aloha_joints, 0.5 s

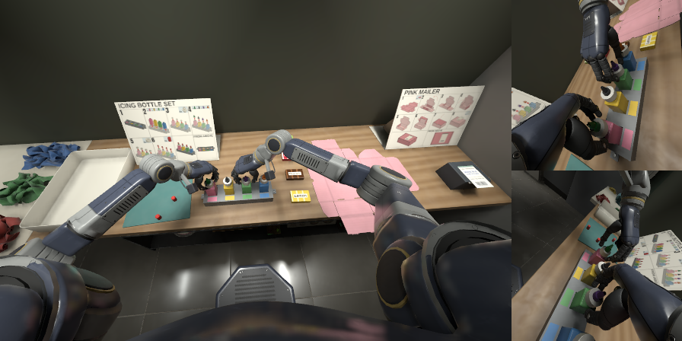R joints 28 59 -85 80 81 -59 -40, 474 6 116, 0 -2 -100, 10 99 -2, 41, tips 15 19 124, 24 75 126, 6 75 125, -10 40 64, -21 39 57. L joints 64 56 -96 100 60 -54 -8, 472 158 117, -1 0 -100, -72 69 1, 41, tips 15 -19 124, 24 -75 126, 6 -74 126, -10 -39 64, -22 -40 58. Torso joints 719. Base. Camera 106 -5 710, 57 -4 -82, -7 -100 0
[1.115, 0.974, -1.681, 1.738, 1.050, -0.939, -0.139, 0.43, 0.015, -0.019, 0.124, 0.024, -0.075, 0.126, 0.006, -0.074, 0.126, -0.010, -0.039, 0.064, -0.022, -0.040, 0.058, 0.490, 1.031, -1.492, 1.388, 1.410, -1.030, -0.698, 0.43, 0.015, 0.019, 0.124, 0.024, 0.075, 0.126, 0.006, 0.075, 0.125, -0.010, 0.040, 0.064, -0.021, 0.039, 0.057, 0.719, 0.000, 0.000, 0.000]

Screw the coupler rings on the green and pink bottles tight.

[0.950, 0.643, -1.579, 1.875, 0.131, -1.443, 0.962, 0.42, 0.015, -0.018, 0.124, 0.024, -0.074, 0.126, 0.006, -0.074, 0.126, -0.010, -0.040, 0.065, -0.021, -0.039, 0.059, 0.128, 1.163, -1.380, 0.845, 1.772, -1.542, -1.760, 0.44, 0.015, 0.018, 0.124, 0.024, 0.075, 0.126, 0.006, 0.075, 0.125, -0.010, 0.040, 0.066, -0.021, 0.039, 0.059, 0.720, 0.000, 0.000, 0.000]
